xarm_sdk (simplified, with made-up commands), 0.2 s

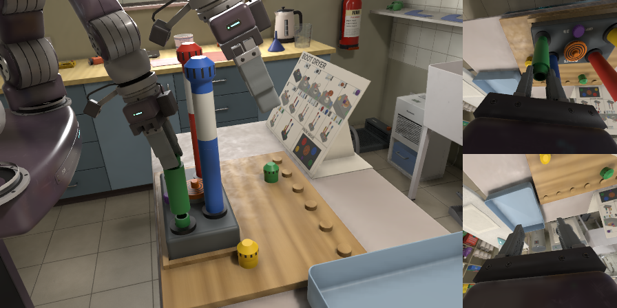R 475 -230 382, 38 -3 -93, 10 100 0, 66. L 337 -104 242, 25 -8 -96, 29 96 0, 29. Base. Camera 333 -693 538, 17 87 -46, 97 -23 -7
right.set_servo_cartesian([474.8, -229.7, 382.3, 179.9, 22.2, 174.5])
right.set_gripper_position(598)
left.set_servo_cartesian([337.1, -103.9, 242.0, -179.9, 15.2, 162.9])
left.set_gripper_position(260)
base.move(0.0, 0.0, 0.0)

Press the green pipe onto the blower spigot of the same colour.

right.set_servo_cartesian([474.7, -229.4, 382.4, 179.9, 22.2, 174.5])
left.set_servo_cartesian([338.1, -103.4, 232.2, -180.0, 15.2, 162.9])
left.set_gripper_position(161)
